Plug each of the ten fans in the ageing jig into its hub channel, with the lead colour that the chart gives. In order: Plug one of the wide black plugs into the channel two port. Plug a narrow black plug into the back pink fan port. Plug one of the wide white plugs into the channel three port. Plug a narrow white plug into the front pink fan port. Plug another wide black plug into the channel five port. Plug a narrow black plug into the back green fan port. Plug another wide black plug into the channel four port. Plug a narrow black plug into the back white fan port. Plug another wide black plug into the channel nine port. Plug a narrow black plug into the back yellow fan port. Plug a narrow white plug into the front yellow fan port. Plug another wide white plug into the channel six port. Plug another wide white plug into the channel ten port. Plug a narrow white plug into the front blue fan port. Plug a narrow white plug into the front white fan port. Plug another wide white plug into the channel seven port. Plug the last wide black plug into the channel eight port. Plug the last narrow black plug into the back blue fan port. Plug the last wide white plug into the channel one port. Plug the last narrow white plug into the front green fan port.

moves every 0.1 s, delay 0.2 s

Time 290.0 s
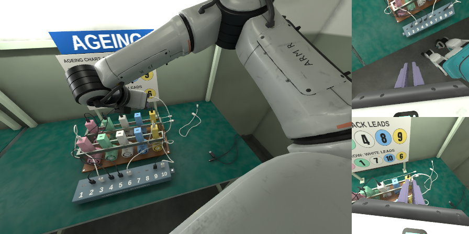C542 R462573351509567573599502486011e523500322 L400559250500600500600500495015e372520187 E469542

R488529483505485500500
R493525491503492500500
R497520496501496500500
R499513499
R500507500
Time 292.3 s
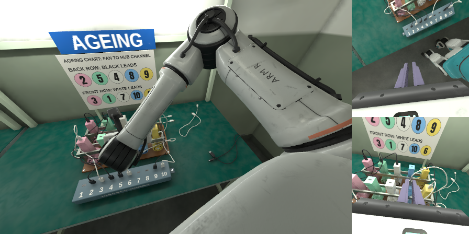C542 R452593341480556581597500524011e514510323 L400558250500600500600500495015e372520187 E469542

R501515500
R500517500
hold
hold
R500508500
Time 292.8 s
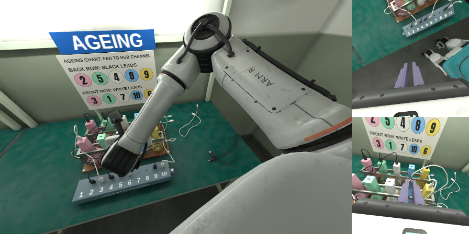C542 R452595341480553582597500524011e512512323 L400558250500600500600500495015e371520187 E469542

R500504500
R500501499
R500498499
hold
R500498499
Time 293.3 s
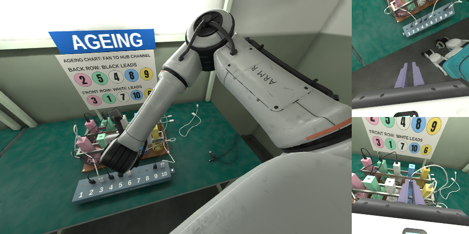C542 R453595341480556581597500524011e513511322 L400558250500600500600500495015e372520186 E469542

hold
hold
R500498499500500500517
hold
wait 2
R501499498
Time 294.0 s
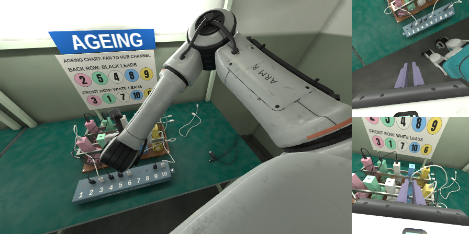C542 R452594341480556580597500524025e514511323 L400558250500600500600500495015e372520186 E469542

R502496493
R504490486
R506483478500501500500
R509477474497505500500
R514473475492510498500
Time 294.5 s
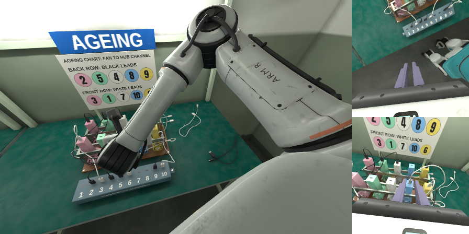C542 R454592337480556580597500524028e514509322 L400558250500600500600500495015e372520187 E469542

R522475484486516498500
R531482495480523499500
R541491505476527500500
R548498513475529503500
R550502517475530506500
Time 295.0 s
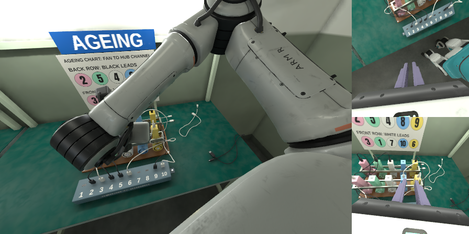C542 R464579327499572570600501500028e520502322 L400558250500600500600500495015e372520187 E469542

R550504518475530508500
R549503518478531511500
R547502518481531513500e571519501
R545505521484531512500e566519494
R542510526489532511500e556520490
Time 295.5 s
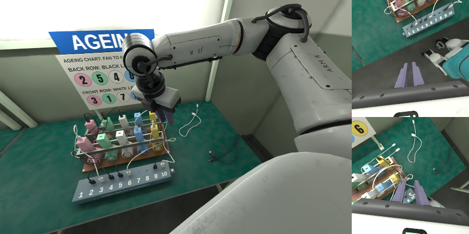C542 R491579336514596523584501445028e556510332 L400558250500600500600500495015e372520186 E469542

R537517531493532509500
R532524536496533507500
R527530540497533509500
R522532541498532513500
R520533542500532517500
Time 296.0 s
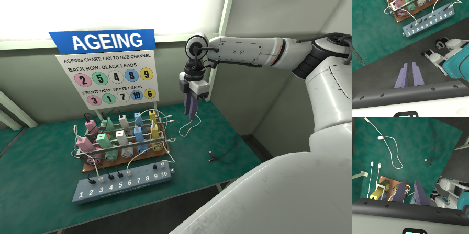C542 R513587351498600499536500407028e585522327 L400558250500600500600500495015e372520186 E469542

R518532543502532521500
R517531544504532524500
R517530545507531524500
R519529547511531523500
R521528548514531522500
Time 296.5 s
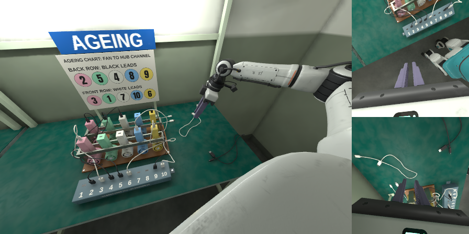C542 R524605375465593509474499403028e601534317 L400559250500600500600500495015e372520186 E469542

R521526545514528518500
R519523540513523514500
R514518530510516510500
R509512519506508505500
R504507511504503502500
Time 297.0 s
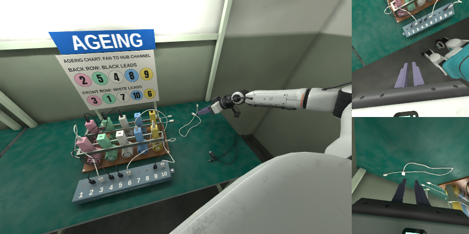C542 R536621400451570551428500431028e608540310 L400558250500600500600500495015e372520186 E469542

hold
hold
hold
R500501503499503500500
R499501507499506500500e496497506
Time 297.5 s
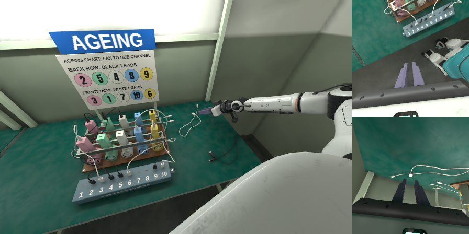C542 R539624405452564559423500437028e607541312 L400559250500600500600500495015e372520186 E469542

R498500508500507500500e495499505
R498499509500509500500
R499500514500514500500
R499500519500518500500
R499499521501520500500
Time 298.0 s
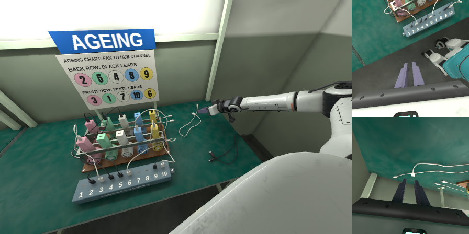C542 R539624408458565564416500445028e605542314 L400558250500600500600500495015e372520187 E469542

R499498525501524500500
R499499531500531500500
R499500530500532500500
R498500521500524500500
R500500512501514500500
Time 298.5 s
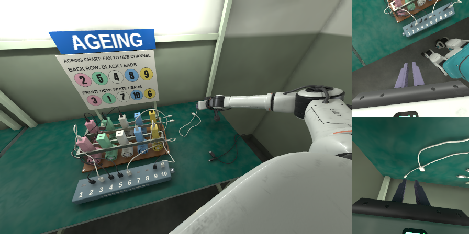C542 R538624422489565575401500486028e593549322 L400558250500600500600500495015e372520187 E469542

hold
hold
R500500500
hold
R500502504
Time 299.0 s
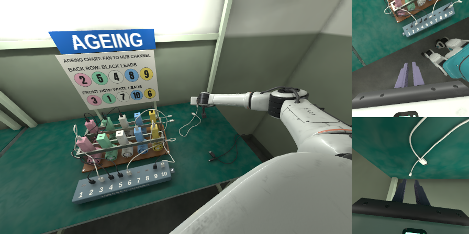C542 R538624428508564576401500510028e582553328 L400558250500600500600500495015e372520187 E469542

R501506512499501500500
R502513521
R503520529499502500500
R504524529
R502523520
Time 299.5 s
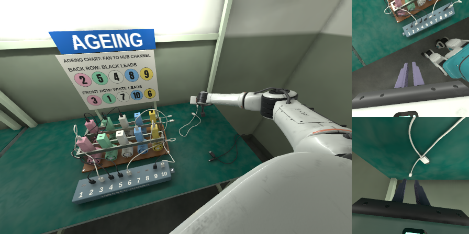C542 R538628435509565575401500512028e578555329 L400558250500600500600500495015e372520187 E469542

R501517511
R501511504
R500506501
hold
hold
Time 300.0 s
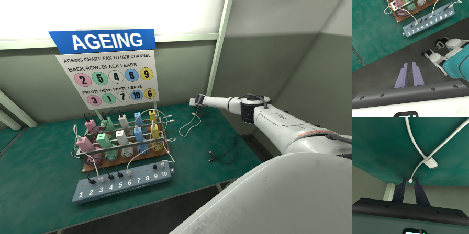C542 R540638443510566575401500513028e564561331 L400558250500600500600500495015e372520187 E469542

hold
R501500500500501500472
hold
R500500500500500500500
hold
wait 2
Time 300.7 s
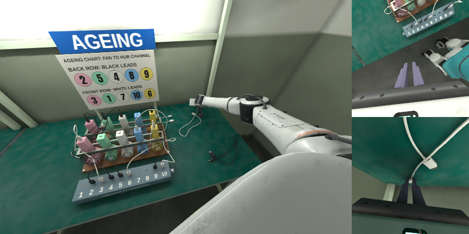C542 R539638443510565575401500514011e563562331 L400558250500600500600500495015e372520187 E469542

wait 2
R500495499
R500489498
R498479493499497500500e520483500
R497470487498492499500e533475498
R496462479496484498500
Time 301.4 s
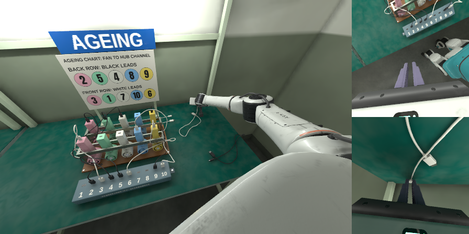C542 R539635442510565575401500513011e565561331 L400558250500600500600500495015e372520187 E469542

R494458471494476498500
R493458468493471498500
R493462468492469498500e537472483
R491465468492468497500
R490465468492468497500
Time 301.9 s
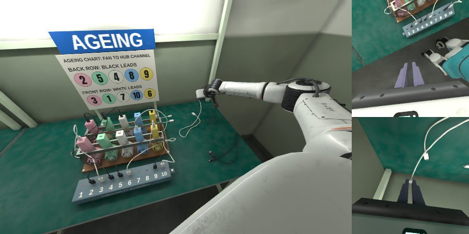C542 R536613428484572568404504474011e589545326 L400558250500600500600500495015e372520187 E469542

R490465467493467496500
R489466464493463494500
R488468460494460492500
R487471458496458490500
R487475458497458488500
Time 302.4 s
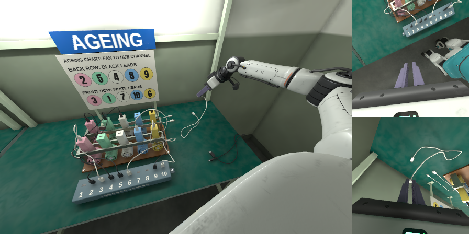C542 R532594409457582537439504421011e599537319 L400558250500600500600500495015e372520187 E469542

R486478458498458487500
R486479458498458486500
R484479457499458486500e476483514
R482480456500459486500e476479512
R478481454504460486500
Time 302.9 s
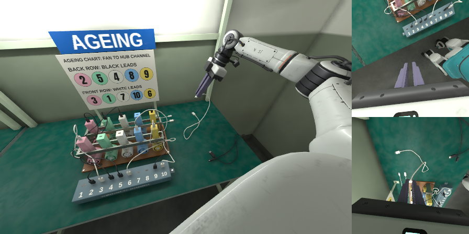C542 R524581386463593501515507401011e592533324 L400558250500600500600500495015e372520187 E469542

R474482451508460486500
R469484448512461486500
R465486446516463488500
R463488446517464489500
R461489447517466490500
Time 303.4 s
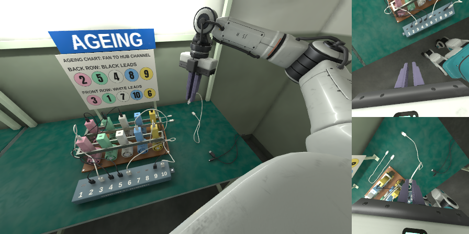C542 R510571359493600500580506441011e582523329 L400558250500600500600500495015e372520187 E469542

R455492453517469492500e456477507
R450496460517473494500e448477505
R445500467517477498500e443483502
R441503473517481501500e441486497
R440506481516484502500
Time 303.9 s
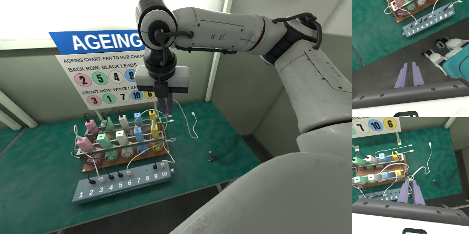C542 R485567334500594533600501497011e560513332 L400559250500600500600500495015e372520187 E469542

R440509487515487502500
R443514495512491502500
R446518503510494503500
R452523510508497503500
R459525515507499502500
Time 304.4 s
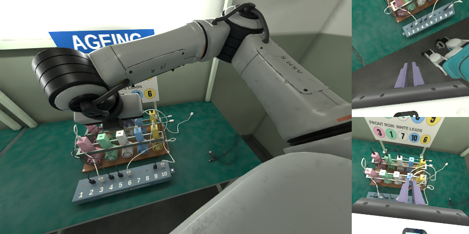C542 R453573326488581557597499522011e527509328 L400558250500600500600500495015e372520187 E469542

R469527517505499502500
R479527516
R489524513501500502500
R496520510
R499513506
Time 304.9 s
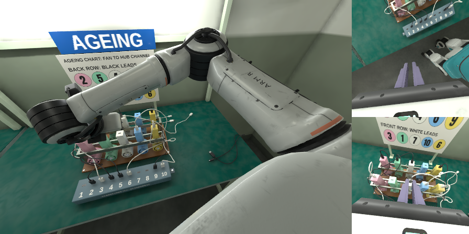C542 R435587333485575564597499524011e511517323 L400558250500600500600500495015e372520187 E469542

R500507503
R500503501
R500501500
hold
hold
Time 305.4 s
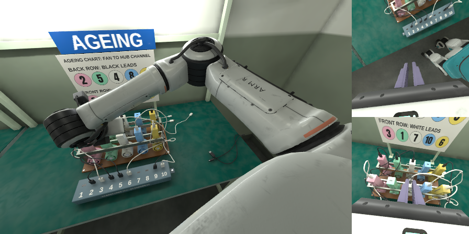C542 R434592335484575564597500524011e510521324 L400558250500600500600500495015e372520187 E469542

R500502501
R500505503
R500507502
R500508501
R500509500
R500512500
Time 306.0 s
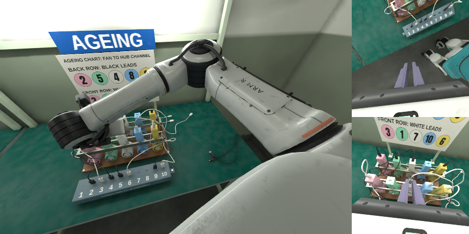C542 R434594336484575564597500524011e510522324 L400558250500600500600500495015e372520187 E469542

R500515500
R500516500
R500513500
R500512500
R500508500
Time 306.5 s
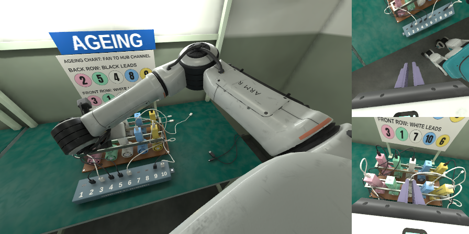C542 R434596336483573566597500524011e509524324 L400558250500600500600500495015e371520187 E469542

R500504500
R500501500
R500498500
hold
hold
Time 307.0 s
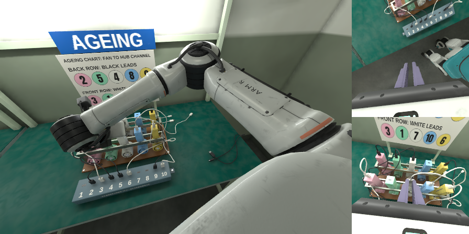C542 R434595336484575565597500524011e510523324 L400558250500600500600500495015e372520186 E469542

R500498499500500500517
hold
hold
hold
hold
hold
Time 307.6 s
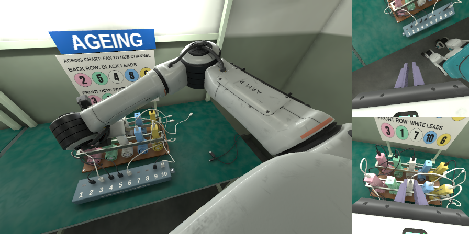C542 R434595336484575564597500524028e510523324 L400558250500600500600500495015e372520187 E469542

R500500500
R501496497
R502491492
R504483486499502500500
R507476481498504499500
R511472481496510499500
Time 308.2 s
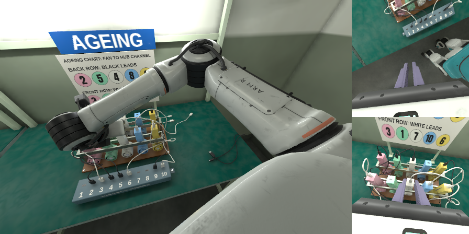C542 R435593334484575564597500524028e510521324 L400558250500600500600500495015e372520187 E469542

R515472486493518499500
R522478499488527499500e500489496
R528485511485533500500e509485500
R532492521484536503500e517485505
R534496527484537505500e524492511
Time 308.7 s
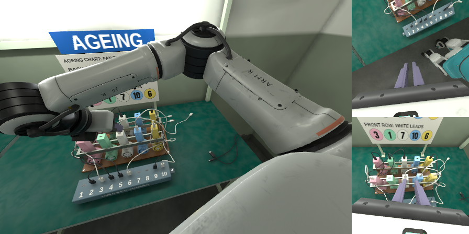C542 R442579327502582557600500497028e509514321 L400558250500600500600500495015e372520187 E469542

R534498529485538508500e531503517
R533498530487538510500
R531498530488537511500
R530497531490537512500
R530496532493538513500
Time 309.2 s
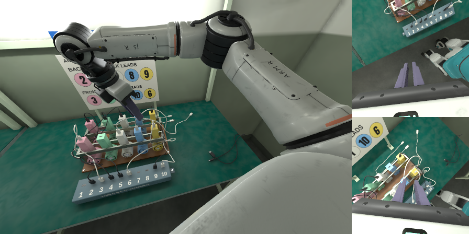C542 R461576341518596520573501431028e523512328 L400558250500600500600500495015e372520186 E469542

R531496534496539512500
R532497536498540509500
R533497538500541506500
R533498539501541505500
R532501538502541505500
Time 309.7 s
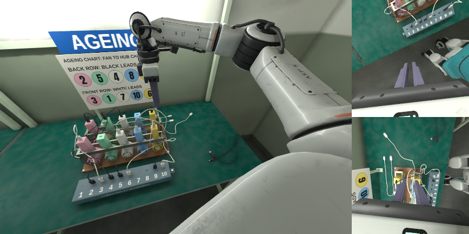C542 R478574359502600500506500400028e546516334 L400558250500600500600500495015e372520186 E469542

R528510534505540507500
R523519530508539509500
R518529526510538511500
R515535524513537511500
R515539522515537509500
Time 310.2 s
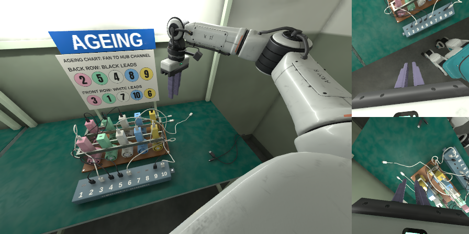C542 R494578379491599509434501425028e564520334 L400558250500600500600500495015e372520186 E469542

R516539522517537507500
R517539522518537504500
R519539521518537502500
R520539520517536500500
R521538519517535498500
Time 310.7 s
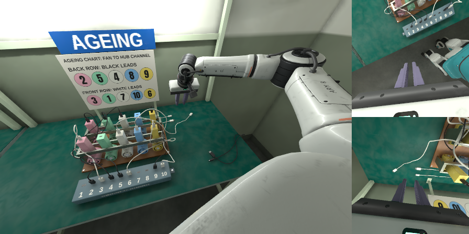C542 R503599392495589545401501487028e575529332 L400558250500600500600500495015e372520187 E469542

R520534517515530496500
R517530514511523496500e464519505
R512522509507515497500
R507513505504508498500
R504506502
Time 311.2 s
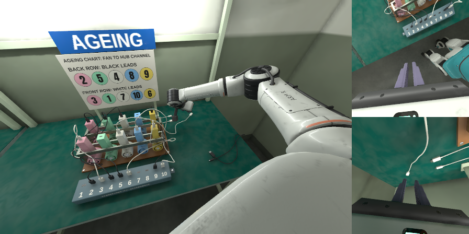C542 R514619402531573561411500545028e558540336 L400558250500600500600500495015e372520187 E469542

R501502501
hold
hold
R504505507499501501500
R509511516499502501500
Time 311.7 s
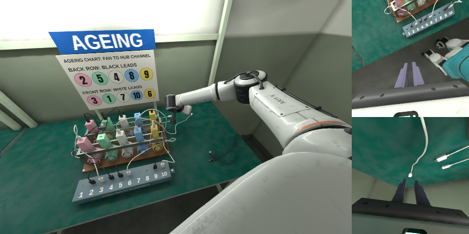C542 R516623403536571561414500551028e554543336 L400559250500600500600500495015e372520186 E469542

R513520524498502501500
R515526527498502501500
R513526521499502501500
R507522512
R503515505
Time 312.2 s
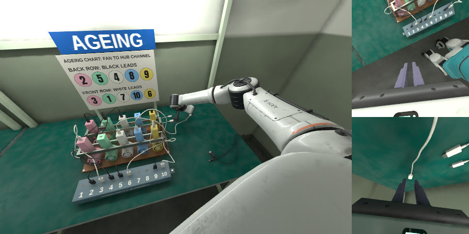C542 R522633414538573557416500555028e551548336 L400559250500600500600500495015e372520186 E469542

R501508501
R500503500
hold
hold
R500500500500500500472
